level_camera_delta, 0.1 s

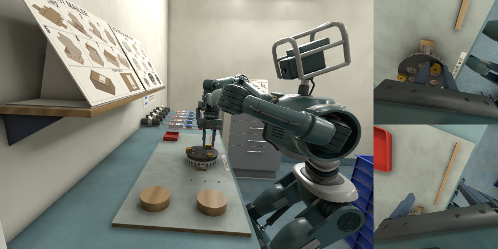R 126 260 1081, 0 100 0, 90 0 45, 110. L 114 317 874, -3 98 -19, 99 0 -14, 31. Base. Camera 392, 1 25 97, 100 -3 0

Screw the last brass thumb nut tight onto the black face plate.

R500500500 L499502499509500499500 B500500500
